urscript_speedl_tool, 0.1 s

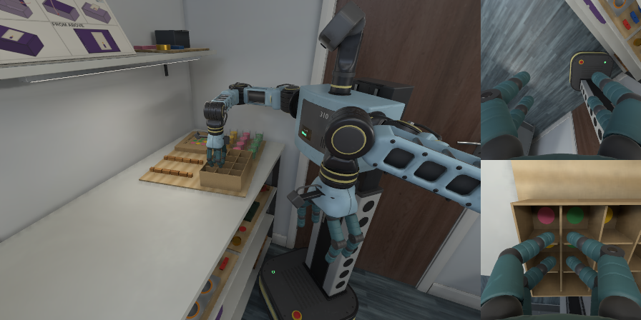R -92 456 812, 0 100 1, 24 -1 97, 14, tips 19 -15 131, 19 15 131, -19 15 131, -19 -14 131. L 166 346 322, 0 100 0, -34 0 94, 76, tips 19 46 131, 19 -46 131, -19 -46 131, -19 46 131. Base. Camera 555, 0 48 88, 100 -1 0

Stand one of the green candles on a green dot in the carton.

speedl(in_tool([-0.001, -0.006, -0.068, 0.00, 0.00, 0.00]), a=5) # right
rq_move(220) # right
set_thumb([0.000, 0.000, 0.000]) # right
set_index([0.000, 0.000, 0.000]) # right
set_middle([0.000, 0.000, 0.000]) # right
set_ring([0.000, 0.000, 0.000]) # right
speedl(in_tool([0.000, 0.000, 0.000, 0.00, 0.00, 0.00]), a=5) # left
rq_move(81) # left
set_thumb([0.000, 0.000, 0.000]) # left
set_index([0.000, 0.000, 0.000]) # left
set_middle([0.000, 0.000, 0.000]) # left
set_ring([0.000, 0.000, 0.000]) # left
set_base([0.000, 0.000, 0.00])
